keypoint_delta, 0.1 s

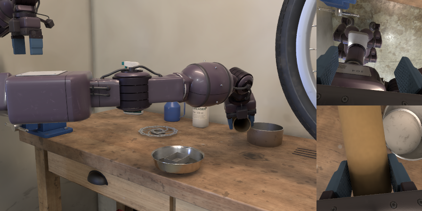R 282 245 993, 21 86 47, 98 -18 -11, 58. L -428 10 996, 0 100 0, 79 0 -61, 94. Camera 335, 0 19 98, 100 0 0

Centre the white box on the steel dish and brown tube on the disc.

R487461511513512473502502490 L500501501500500500500500500
